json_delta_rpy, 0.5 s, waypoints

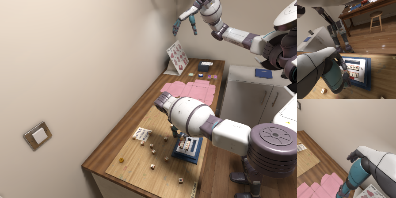R 620 -311 1375, 0 0 -100, 100 0 0, 119, tips 21 -14 152, 30 130 154, 6 130 155. L 624 279 954, 11 11 -99, 91 38 14, 3, tips 24 -41 134, 27 -73 136, 9 -56 78. Base. Camera 642 915 1644, 19 -81 -56, -98 -18 -8

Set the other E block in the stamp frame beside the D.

{"right": {"position": {"x": -0.2, "y": 0.2, "z": -0.1}, "rotation": {"roll": 0.0, "pitch": 0.1, "yaw": -0.1}}, "left": {"position": {"x": -46.6, "y": -25.0, "z": -16.7}, "rotation": {"roll": 1.4, "pitch": 0.0, "yaw": -32.5}, "grip": 0.00, "thumb": {"thumb_x": 1.0, "thumb_y": -7.8, "thumb_z": -3.2}, "index": {"index_x": 1.1, "index_y": 7.0, "index_z": -3.3}, "middle": {"middle_x": 0.0, "middle_y": 0.0, "middle_z": -0.1}}}
